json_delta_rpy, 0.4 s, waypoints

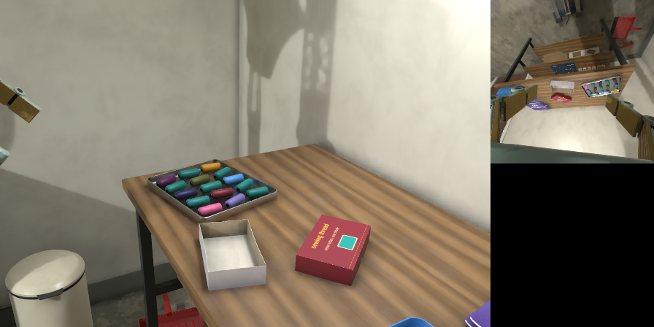R 740 88 247, 69 -16 -70, 31 95 9, 169. Base. Camera 747 -680 484, 43 82 -38, 89 -46 1

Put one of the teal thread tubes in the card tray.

{"arm": {"position": {"x": 41.2, "y": -30.1, "z": 4.1}, "rotation": {"roll": 6.7, "pitch": -1.9, "yaw": -16.4}, "grip": 0.61}}
